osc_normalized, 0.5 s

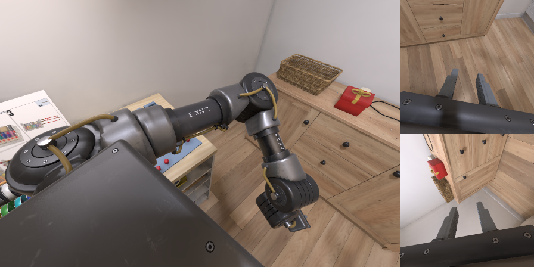R 614 -386 149, 78 43 -47, -50 -4 -87, 37. L 425 -125 64, 56 -44 -70, -62 -78 0, 36. Base. Head 40 50. Camera 109 49 626, 49 41 -77, 64 -77 0

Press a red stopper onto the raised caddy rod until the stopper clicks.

[0.000, 0.000, 0.000, 0.000, 0.000, 0.000, 0.33, 0.007, 0.429, -0.005, 0.113, 0.063, -0.151, 0.46, 0.000, 0.000, 0.001, 0.000, 0.000]
